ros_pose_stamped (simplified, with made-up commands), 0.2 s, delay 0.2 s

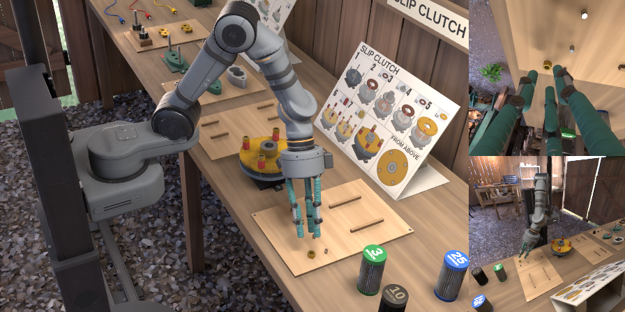R 428 -321 64, -9 -47 -88, 63 66 -41, 30. Base. Camera -142 -1132 1027, 33 72 -60, 91 -42 -1
pose: {position: {x: 0.4277, y: -0.3210, z: 0.0637}, orientation: {x: 0.334, y: 0.910, z: -0.242, w: 0.038}}
gripper: {position: 0.0305}
base: {forward: 0.0000, left: 0.0000, turn_left: 0.000}

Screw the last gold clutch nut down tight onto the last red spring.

pose: {position: {x: 0.4255, y: -0.3322, z: 0.0491}, orientation: {x: 0.342, y: 0.929, z: -0.142, w: 0.023}}
